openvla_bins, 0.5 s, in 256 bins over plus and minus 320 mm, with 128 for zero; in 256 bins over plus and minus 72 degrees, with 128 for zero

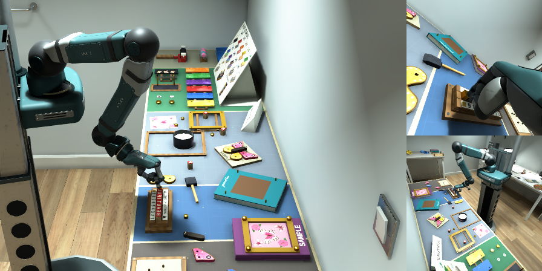R -150 162 1688, 30 89 34, 88 -12 -45, 0, tips 21 44 81, 17 49 125, 6 44 75. Base. Camera 1017, 1 -87 -48

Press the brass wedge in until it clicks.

130 118 122 129 127 130 0 128 128 128 128 128 128 128 128 128 128 128 128
